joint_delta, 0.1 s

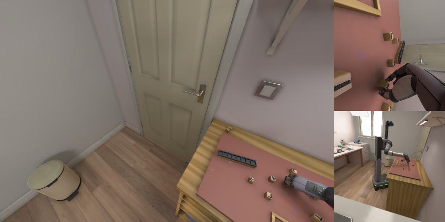R joints 114 128 67 98 -66 -56 -104, 312 -526 888, 44 -33 -84, 60 80 0, 9, tips 12 23 105, 13 53 105, 6 37 61, -9 34 54. Torso joints 759. Base. Head 0 40. Camera 134 -3 1442, 77 0 -64, 0 -100 0

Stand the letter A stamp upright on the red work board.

R501498498499500501500501t500499500i500501500m500500500r500500500 B500500500 E500500
